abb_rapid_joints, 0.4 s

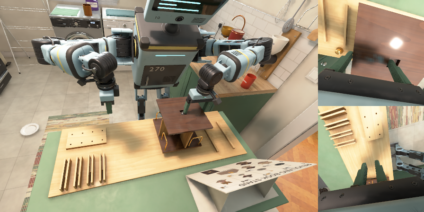R joints 129 70 -91 121 102 -99 142, 402 -338 260, 1 0 -100, -100 1 -1, 22. L joints 138 23 -108 106 -70 77 -103, 439 66 231, 0 0 -100, 0 -100 0, 95. Torso joints 438. Base. Camera 880 -309 749, -66 27 -70, 25 96 13
T_ROB_R: MoveAbsJ [129.4,70.4,-91.1,120.8,101.7,-99.2,141.6], vmax, fine, tool0;
T_ROB_R: g_MoveTo 21.6;
T_ROB_L: MoveAbsJ [138.0,22.8,-107.9,106.3,-69.5,76.8,-102.6], vmax, fine, tool0;
T_ROB_L: g_MoveTo 95.0;
Set_torso [438.1];
Set_base [0.0,0.0,0.0];

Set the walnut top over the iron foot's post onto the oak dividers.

T_ROB_L: MoveAbsJ [137.8,23.0,-107.8,106.7,-69.8,76.3,-102.3], vmax, fine, tool0;
T_ROB_L: g_MoveTo 82.9;
